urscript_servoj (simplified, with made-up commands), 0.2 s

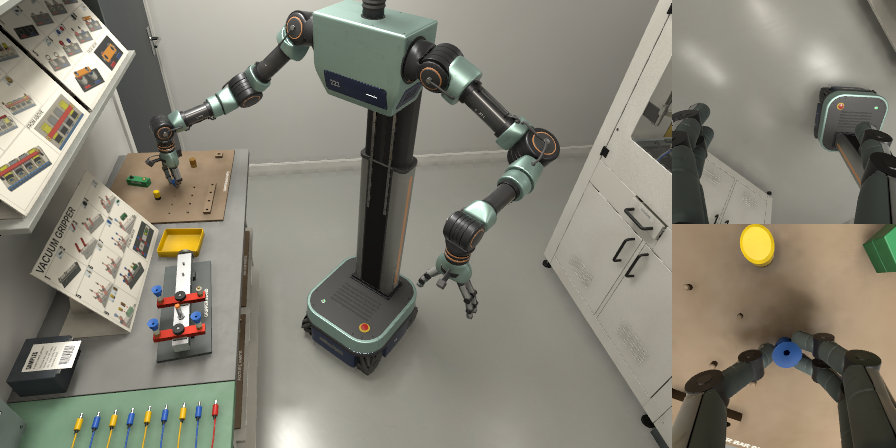R joints 17 40 57 -146 80 -100, 451 -586 44, -1 -7 -100, -18 -98 7, 13, tips 0 -15 145, 12 15 147, -12 15 147. L joints -13 64 100 -118 81 -81, 378 502 138, 0 0 -100, 0 -100 0, 126, tips 0 75 145, 12 -74 147, -12 -74 147. Torso joints 880. Base. Camera 1140 735 1046, -59 -46 -66, -63 78 1
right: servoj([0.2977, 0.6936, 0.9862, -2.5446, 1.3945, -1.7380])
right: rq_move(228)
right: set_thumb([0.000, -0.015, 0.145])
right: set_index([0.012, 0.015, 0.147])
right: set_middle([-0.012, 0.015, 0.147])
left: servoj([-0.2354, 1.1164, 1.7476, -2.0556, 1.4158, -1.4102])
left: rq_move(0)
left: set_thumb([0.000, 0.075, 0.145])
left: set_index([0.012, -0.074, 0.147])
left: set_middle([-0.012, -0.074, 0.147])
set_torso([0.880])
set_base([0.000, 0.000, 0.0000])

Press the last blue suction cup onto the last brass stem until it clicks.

right: servoj([0.2565, 0.7678, 1.1425, -2.4729, 1.5045, -1.6639])
right: rq_move(255)
right: set_thumb([0.000, -0.008, 0.143])
right: set_index([0.012, 0.010, 0.145])
right: set_middle([-0.012, 0.010, 0.145])
left: servoj([-0.2372, 1.1183, 1.7483, -2.0544, 1.4139, -1.4095])
set_base([0.000, 0.000, -0.0002])
